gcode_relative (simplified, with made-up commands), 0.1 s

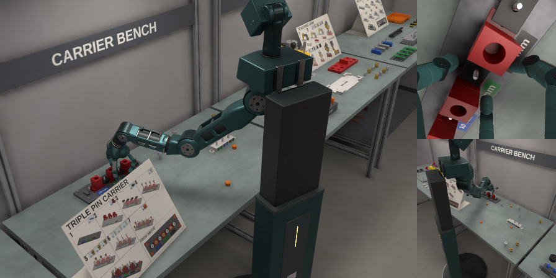R 517 393 36, 2 -1 -100, -95 -30 -2, 67, tips 0 -47 152, 34 20 152, -34 19 152. Base. Camera -1052 923 1174, 72 -45 -52, -54 -84 -1

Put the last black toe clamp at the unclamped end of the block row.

G91 G1 X0.0 Y0.0 Z0.0 A0.0 B0.0 C0.0 S65.0
M100 (thumb) 0.0 2.1 0.0
